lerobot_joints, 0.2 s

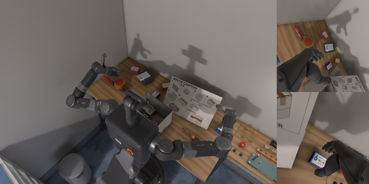R joints 83 48 -94 63 78 -59 31, 591 -385 892, -26 5 -97, 95 -18 -26, 76, tips 15 1 125, 21 92 126, 4 92 125, -12 93 122, -28 94 107. L joints -42 61 75 125 93 -79 111, 337 431 1134, 59 -73 -36, -37 -64 68, 76, tips 15 -1 124, 21 -92 125, 4 -92 125, -12 -93 122, -27 -94 107. Torso joints 324. Base. Camera -384 -428 2273, 45 43 -78, 66 -75 -3
{"right_j1.pos": 82.9, "right_j2.pos": 47.7, "right_j3.pos": -94.0, "right_j4.pos": 63.4, "right_j5.pos": 78.0, "right_j6.pos": -59.2, "right_j7.pos": 31.0, "right_grip.pos": 79, "right_thumb_x.pos": 15.0, "right_thumb_y.pos": 1.3, "right_thumb_z.pos": 124.6, "right_index_x.pos": 20.9, "right_index_y.pos": 92.4, "right_index_z.pos": 125.5, "right_middle_x.pos": 3.9, "right_middle_y.pos": 92.4, "right_middle_z.pos": 125.1, "right_ring_x.pos": -12.4, "right_ring_y.pos": 92.9, "right_ring_z.pos": 121.9, "right_little_x.pos": -28.0, "right_little_y.pos": 94.3, "right_little_z.pos": 107.4, "left_j1.pos": -41.8, "left_j2.pos": 60.9, "left_j3.pos": 74.8, "left_j4.pos": 125.4, "left_j5.pos": 92.8, "left_j6.pos": -78.6, "left_j7.pos": 110.7, "left_grip.pos": 79, "left_thumb_x.pos": 15.2, "left_thumb_y.pos": -1.3, "left_thumb_z.pos": 124.4, "left_index_x.pos": 21.3, "left_index_y.pos": -92.1, "left_index_z.pos": 125.0, "left_middle_x.pos": 3.8, "left_middle_y.pos": -92.0, "left_middle_z.pos": 125.4, "left_ring_x.pos": -12.4, "left_ring_y.pos": -92.6, "left_ring_z.pos": 121.8, "left_little_x.pos": -27.3, "left_little_y.pos": -94.2, "left_little_z.pos": 107.3, "t1.pos": 323.8, "forward.pos": 0.0, "left.pos": 0.0, "turn_left.pos": 0.0}

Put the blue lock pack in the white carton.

{"right_j1.pos": 80.0, "right_j2.pos": 46.9, "right_j3.pos": -95.2, "right_j4.pos": 62.5, "right_j5.pos": 77.5, "right_j6.pos": -55.3, "right_j7.pos": 31.1, "right_grip.pos": 78, "right_thumb_x.pos": 15.0, "right_thumb_y.pos": 2.2, "right_thumb_z.pos": 124.6, "right_index_x.pos": 20.9, "right_index_y.pos": 91.5, "right_index_z.pos": 125.5, "right_middle_x.pos": 3.9, "right_middle_y.pos": 90.8, "right_middle_z.pos": 125.1, "right_ring_x.pos": -12.4, "right_ring_y.pos": 92.0, "right_ring_z.pos": 121.9, "right_little_x.pos": -27.6, "right_little_y.pos": 93.5, "right_little_z.pos": 107.6, "left_j1.pos": -41.8, "left_j2.pos": 60.9, "left_j3.pos": 74.7, "left_j4.pos": 125.4, "left_j5.pos": 92.8, "left_j6.pos": -78.6, "left_j7.pos": 110.7, "left_grip.pos": 79, "left_thumb_x.pos": 15.2, "left_thumb_y.pos": -1.2, "left_thumb_z.pos": 124.4, "left_index_x.pos": 21.3, "left_index_y.pos": -92.2, "left_index_z.pos": 125.0, "left_middle_x.pos": 3.9, "left_middle_y.pos": -91.4, "left_middle_z.pos": 125.4, "left_ring_x.pos": -12.4, "left_ring_y.pos": -92.8, "left_ring_z.pos": 121.8, "left_little_x.pos": -27.3, "left_little_y.pos": -94.3, "left_little_z.pos": 107.5, "t1.pos": 324.0, "forward.pos": -0.1, "left.pos": -0.1, "turn_left.pos": 0.0}
